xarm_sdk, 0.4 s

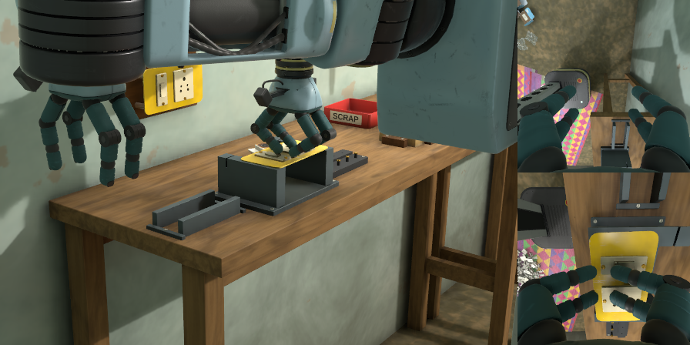R 389 -86 72, 0 0 -100, 100 0 0, 14, tips 19 -15 109, 19 15 109, -19 15 109, -19 -15 109. L 380 329 164, 0 0 -100, 100 0 0, 75, tips 19 46 131, 19 -45 131, -19 -45 131, -19 45 131. Base. Camera -311 898 434, 59 -75 -31, -79 -62 0
right.set_servo_cartesian([388.6, -85.6, 71.8, 180.0, -0.2, 90.1])
right.set_gripper_position(108)
right.move_thumb(18.6, -15.2, 109.5)
right.move_index(18.6, 15.3, 109.2)
right.move_middle(-18.6, 14.9, 108.8)
right.move_ring(-18.6, -14.6, 108.8)
left.set_servo_cartesian([379.8, 328.7, 164.4, -179.8, -0.1, 89.7])
left.set_gripper_position(568)
left.move_thumb(18.6, 45.5, 130.9)
left.move_index(18.6, -45.2, 130.9)
left.move_middle(-18.6, -45.3, 131.3)
left.move_ring(-18.6, 45.3, 131.0)
base.move(0.0, 0.0, 0.0)

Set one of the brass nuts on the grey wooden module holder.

right.set_servo_cartesian([391.2, -111.2, 92.5, 179.9, -0.1, 90.1])
right.move_thumb(18.6, -14.9, 109.4)
right.move_index(18.6, 15.2, 109.5)
right.move_middle(-18.6, 14.6, 108.6)
right.move_ring(-18.6, -14.5, 108.7)
left.set_servo_cartesian([379.9, 328.6, 164.4, -179.8, -0.1, 89.7])
left.set_gripper_position(571)
left.move_thumb(18.6, 45.7, 130.9)
left.move_index(18.6, -45.6, 130.9)
left.move_middle(-18.6, -45.6, 131.3)
left.move_ring(-18.6, 45.7, 131.0)
